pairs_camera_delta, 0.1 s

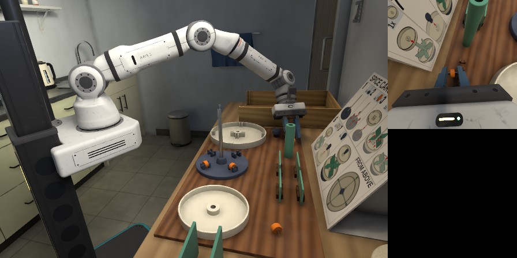R 362 25 888, 6 95 -29, -100 7 2, 25. Base. Camera 428, -8 -92 -38

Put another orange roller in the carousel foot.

position x=+0 y=+0 z=+0 rotation rx=+0.0 ry=-0.2 rz=+0.5 grip=-25 | base forward=+0 left=+0 turn_left=+0.0
